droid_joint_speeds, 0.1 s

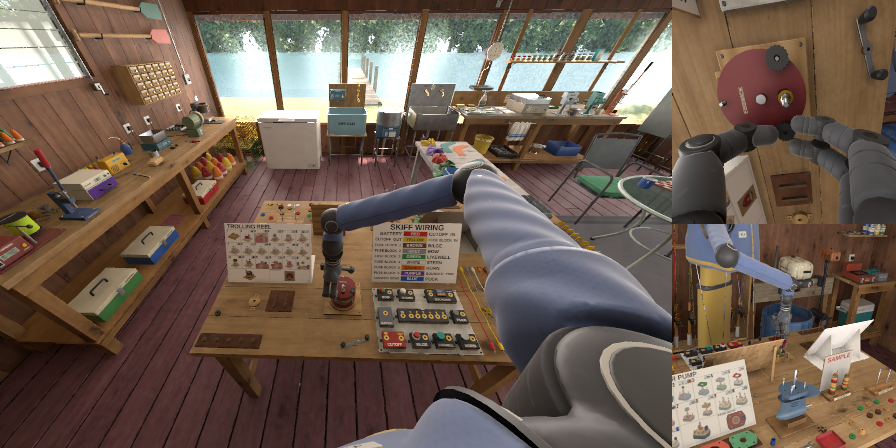R joints 81 43 -109 106 -68 -13 6, 671 -236 105, 0 0 -100, -82 57 0, 13, tips 0 -18 158, 15 17 159, -15 17 160. Torso joints 920. Base. Camera 138 -39 934, 72 -28 -63, -37 -93 0

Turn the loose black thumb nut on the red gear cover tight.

[-0.15, 0.01, 0.22, -0.03, -0.17, -0.06, 1.72, 1.00, 0.000, 0.000, 0.000, 0.000, -0.011, 0.001, 0.000, 0.000, 0.000, 0.000, 0.000, 0.000, 0.00]
